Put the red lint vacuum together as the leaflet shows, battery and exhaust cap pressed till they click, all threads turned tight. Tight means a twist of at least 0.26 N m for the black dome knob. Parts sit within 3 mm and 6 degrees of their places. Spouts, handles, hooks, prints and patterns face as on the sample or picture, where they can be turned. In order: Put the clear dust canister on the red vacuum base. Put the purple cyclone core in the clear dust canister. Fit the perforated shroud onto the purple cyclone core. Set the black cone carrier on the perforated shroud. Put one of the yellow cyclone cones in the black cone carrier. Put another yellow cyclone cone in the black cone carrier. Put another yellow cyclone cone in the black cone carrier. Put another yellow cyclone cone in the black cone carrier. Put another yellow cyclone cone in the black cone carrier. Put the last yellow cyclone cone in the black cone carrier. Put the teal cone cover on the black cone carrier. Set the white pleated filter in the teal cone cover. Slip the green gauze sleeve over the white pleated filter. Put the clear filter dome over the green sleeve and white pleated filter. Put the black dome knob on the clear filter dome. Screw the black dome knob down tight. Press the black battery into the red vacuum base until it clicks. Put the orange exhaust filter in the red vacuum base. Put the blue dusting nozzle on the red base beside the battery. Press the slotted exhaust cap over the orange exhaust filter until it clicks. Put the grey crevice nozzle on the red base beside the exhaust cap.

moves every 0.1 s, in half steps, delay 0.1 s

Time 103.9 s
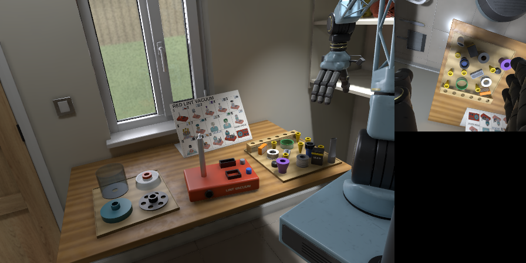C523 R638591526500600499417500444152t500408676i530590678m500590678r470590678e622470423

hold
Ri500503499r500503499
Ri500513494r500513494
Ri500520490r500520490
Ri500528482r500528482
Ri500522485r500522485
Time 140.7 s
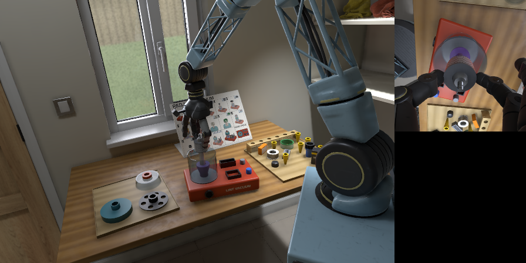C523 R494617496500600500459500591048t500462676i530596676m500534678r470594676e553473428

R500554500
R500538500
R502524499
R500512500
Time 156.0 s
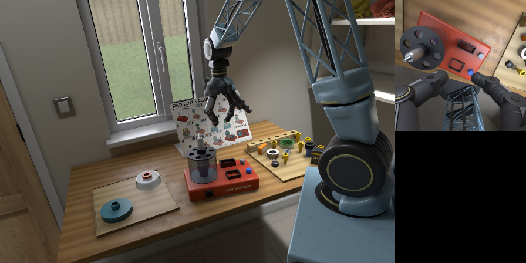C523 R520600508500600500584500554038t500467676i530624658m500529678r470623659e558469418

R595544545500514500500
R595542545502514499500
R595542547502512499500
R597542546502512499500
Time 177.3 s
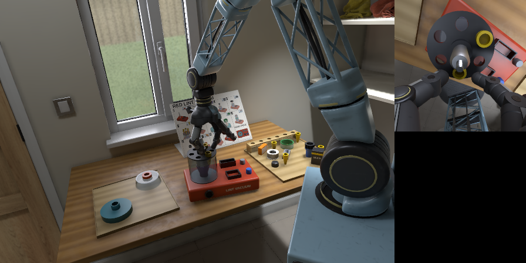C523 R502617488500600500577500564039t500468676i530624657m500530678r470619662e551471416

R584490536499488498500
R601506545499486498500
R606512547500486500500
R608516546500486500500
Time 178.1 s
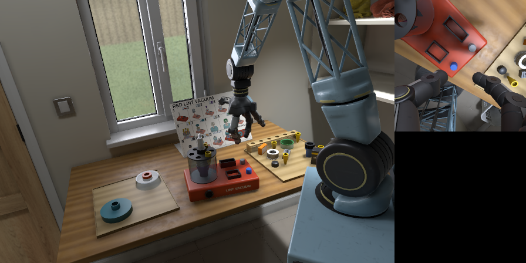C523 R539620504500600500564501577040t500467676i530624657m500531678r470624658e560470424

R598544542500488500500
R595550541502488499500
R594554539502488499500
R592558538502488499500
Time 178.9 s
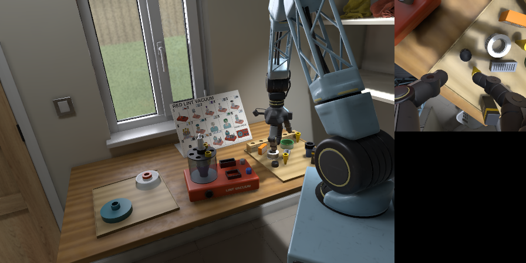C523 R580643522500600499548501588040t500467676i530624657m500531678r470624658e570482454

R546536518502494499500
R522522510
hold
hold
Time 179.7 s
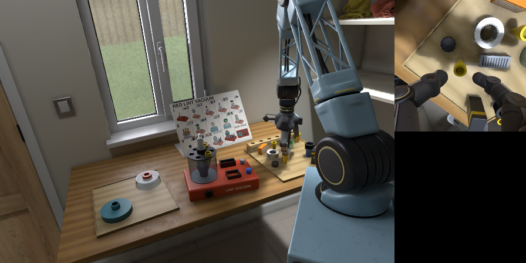C523 R589649525500600500544500590040t500467676i530624657m500531678r470624658e573486460

R497530499t500501500m500498500
R497536499t500505500m500494500
R499534498t500508500m500491500
R500520500t500511500m500489500
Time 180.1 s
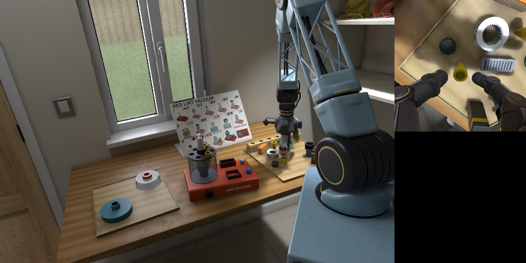C523 R589655525501600500544500590038t500468676i530624657m500529678r470624658e573488464

Rt500501500m500497499
Rt500504499i500497503m500493498r500499501
Rt500506498i500493506m500489496r500495504
Rt500508497i500493506m500488496r500491508
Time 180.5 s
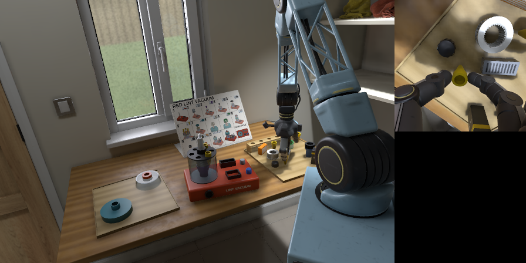C523 R589657525501600500544500590024t500474676i530624657m500522678r470624658e573490466

Rt500508498i500492506
R499496498i500492506m500490497r500492506
R497480499i500492506r500492506
R490460498i500492505r500492505
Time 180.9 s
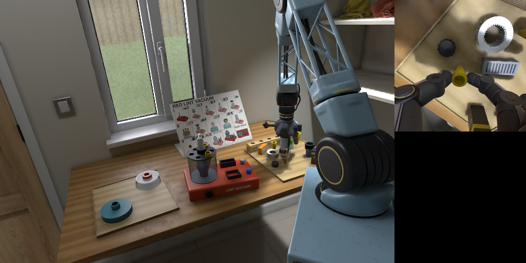C523 R589657525500600500544500590021t500476675i530615665m500520677r470615665e573490465

R468438492i500492505r500493504
R445426488500498500500i500492505r500496502
R427418485t500506498i500492505m500489496r500494503
R421416483498498501500i500492505r500493504
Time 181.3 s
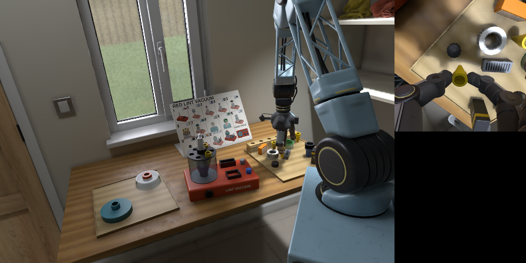C523 R582646524500600500544499590021t500476675i530606671m500520678r470606671e570483456

R421416483498498501500
R421416483498496501500r500495503
R420414484
R420414484
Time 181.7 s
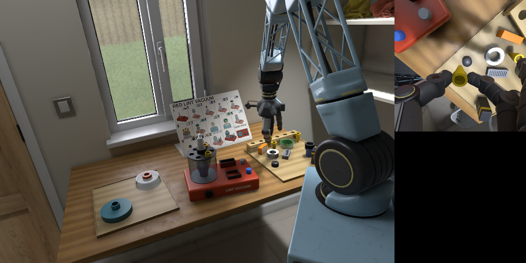C523 R566628521500600500543500591021t500476675i530598675m500520678r470599675e565475440

R420418484500498500500i500501499
R417424483
R412430482498496501500
R410438481i500498500r500500499
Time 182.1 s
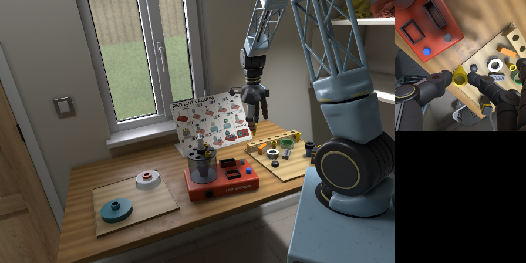C523 R547609517501600501541499591021t500476675i530598675m500520678r470598676e565469424

R406448483498496501500
R403454480i500497501
R398464478i500498501r500498501
R393472477500496500500
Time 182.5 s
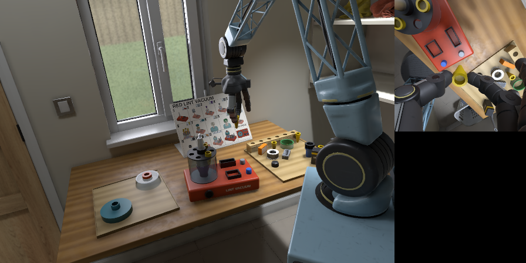C523 R527598513501600500539500592021t500476675i530596676m500520678r470597675e562469420

R389482477
R387486478499496503500
R391494478499496503500e468510511
R400504479
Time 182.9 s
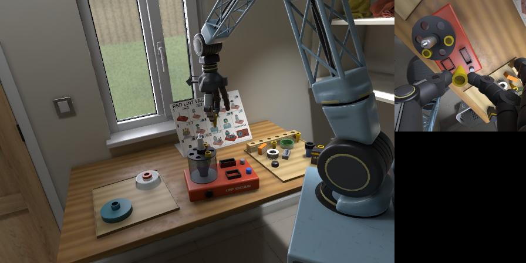C523 R507594509501600500537500593021t500476675i530595676m500520678r470595676e557470420

R417524483500498500500
R436544486
R462566492
R481576497
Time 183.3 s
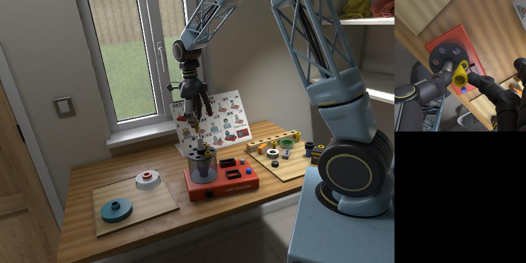C523 R489599505501600500536500593020t500476675i530595676m500520678r470595676e548473423

R493568499
R497550499
R502526499
hold
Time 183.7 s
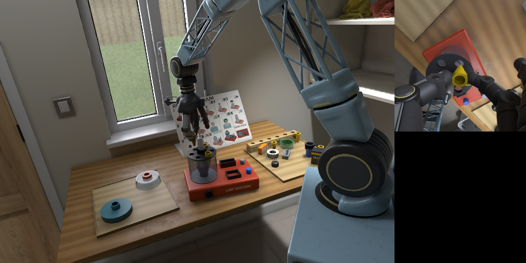C523 R486612504501600500536500593020t500476675i530595676m500520678r470595676e542477428

hold
hold
R501504497
R501506497
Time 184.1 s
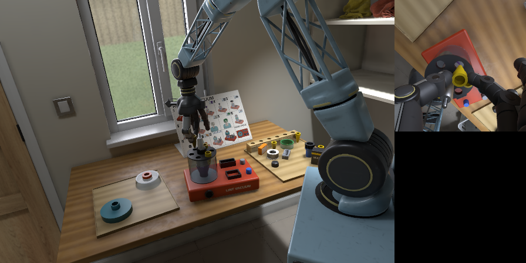C523 R486613504501600500536500593020t500476675i530595676m500520678r470595676e542477428

R501514497
R499520498
R500530500
R500534500
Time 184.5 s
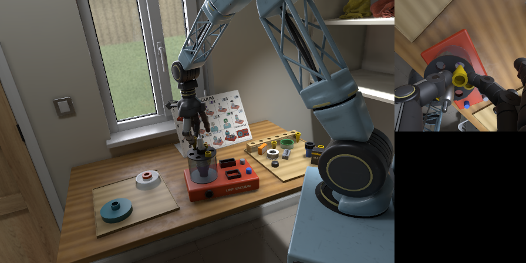C523 R486617504501600500536500593020t500476675i530595676m500520678r470595676e540478429

R502532499
R500524500
R500512500
hold
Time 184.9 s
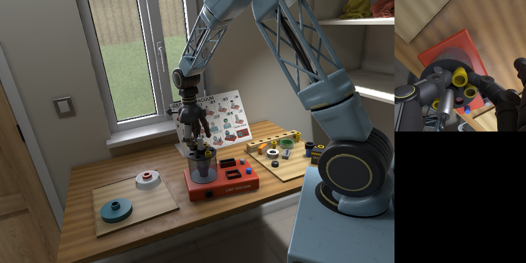C523 R486622504501600500536500593020t500476675i530595676m500520678r470595676e538480431

hold
hold
R500504500t500503499m500494498
R500506500t500501500m500499500
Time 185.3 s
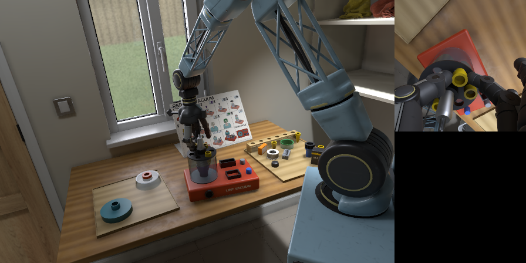C523 R486623504501600500536500593020t500476675i530595676m500520678r470595676e538480431

Rt500499500m500501500
hold
Rt500499500m500501500
Rt500498500
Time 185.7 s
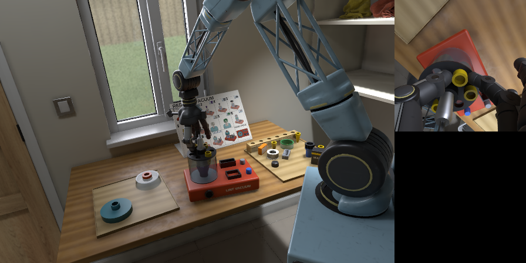C523 R486624504501600500536500593024t500475676i530595676m500522678r470595676e538480432

Rt500496500m500503500
Rt500497500
Ri500509496m500503500r500508496
Ri500519490m500502500r500517491
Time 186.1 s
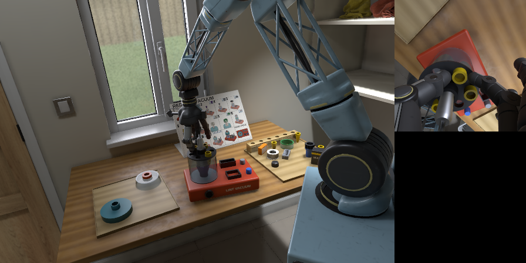C523 R486624504501600500536500593029t500472676i530595676m500524678r470595676e538480431

Ri500523486r500517490
Ri500519487m500501500r500516489
Ri500511491r500513490
Ri500508494r500512491
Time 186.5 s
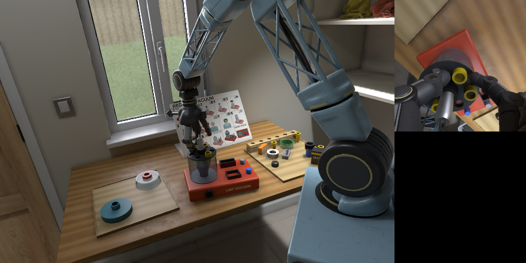C523 R486624504501600500536500593031t500471676i530616664m500526678r470612667e538480431

hold
Rr500504497
R500490500i500502498r500501499
R500470500
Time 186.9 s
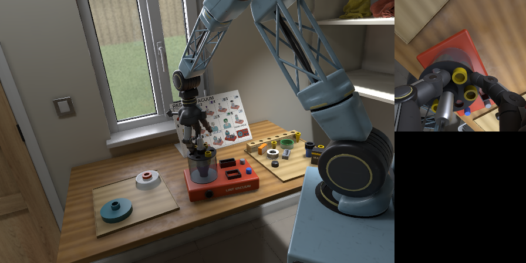C523 R486624504501600500536500593031t500471676i530623658m500526678r470624658e538480431

R502444499i500501499
R503420501r500502498
R507412506
R514420514500502500500
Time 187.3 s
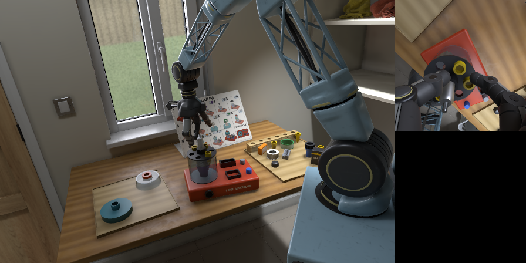C523 R487613504500600500536500593031t500471676i530625657m500526678r470623659e542477427

R527442528498506501500
R541468541498510501500
R558496556499512498500t500497500m500504500
R569518567500514500500t500496500m500505500
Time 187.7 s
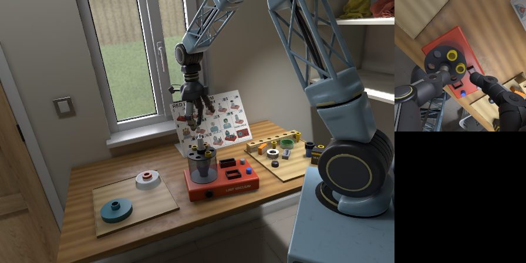C523 R492601509500600500539500592031t500471676i530625657m500526678r470623659e548474425

R576532572500516500500t500496500
R581536575500518500500
R578534573500518500500
R578534573502518499500
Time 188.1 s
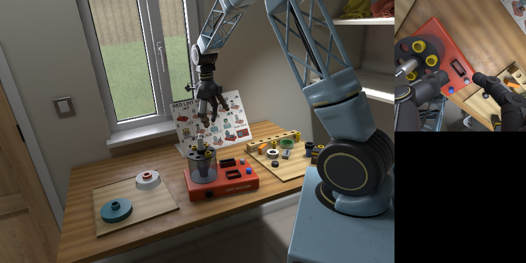C523 R509607525500600499551501586040t500467676i530625657m500531678r470623659e548478436

R580536573502518499500
R581536570502518499500
R583536565500516500500e516524554
R584534562500516500500
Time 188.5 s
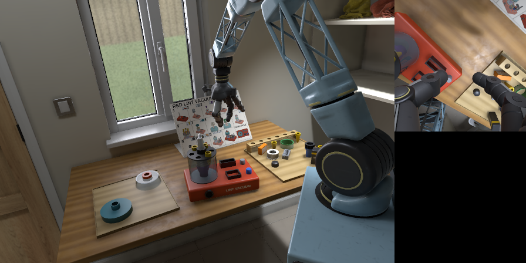C523 R526614540500600499562501579040t500467676i530625657m500531678r470623659e550483447

R587534559502518499500
R587534557502518499500
R590534554502518499500
R592536550502516499500
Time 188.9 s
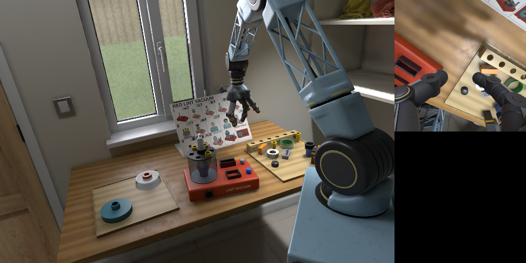C523 R542620551500600499570501572040t500467676i530625657m500531678r470623659e552487455

R595534545502516499500
R596534542500518500500
R599536539500518500500
R600536536502518499500
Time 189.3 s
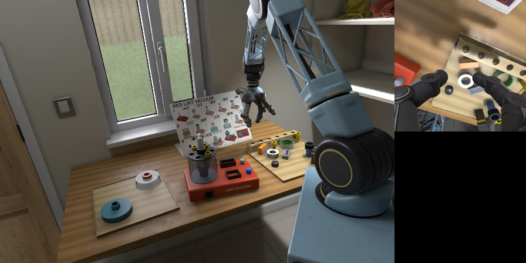C523 R561628561500600499578501563040t500467676i530625657m500531678r470623659e557493466

R600534532502518499500
R601532529502516499500
R605534528502516499500
R606536525502518499500
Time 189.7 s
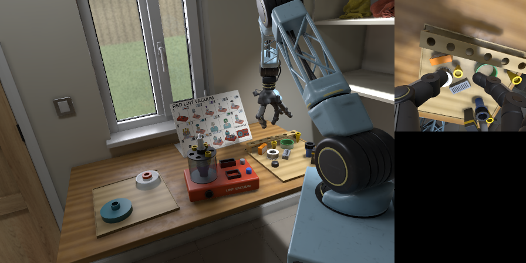C523 R582635568500600499585500552040t500467676i530625657m500531678r470623659e565499475

R604534526500518500500
R604536526500518500500
R601534525502516499500
R594530523502516499500
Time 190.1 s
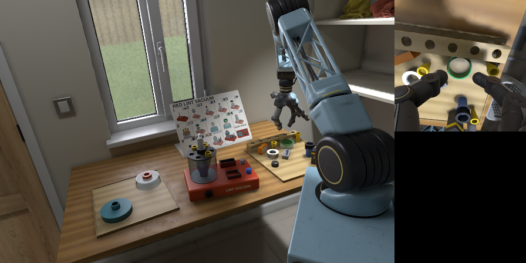C523 R604643573500600499591501541040t500467676i530625657m500531678r470623659e574507484

R575526519502512499500
R550524512502508499500
R525516507502504499500
R509508501
